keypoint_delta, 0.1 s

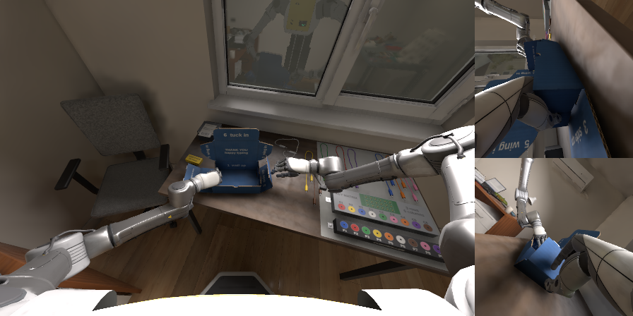R 180 627 448, -61 77 21, -78 -62 1, 11, tips 15 31 134, 16 69 135, 7 47 80, -11 44 71. L -110 665 476, 0 57 83, -98 15 -10, 0, tips 17 -44 134, 18 -56 136, 7 -49 68, -11 -47 60. Base. Head 0 49. Camera 706, 0 75 66, 100 0 0

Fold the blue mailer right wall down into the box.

R479494513493499477488491477t500500500i499504501m500500500r500500499 L499504500500499501500499501t503468484i506530486m500500500r500500500 B500500500 E500500
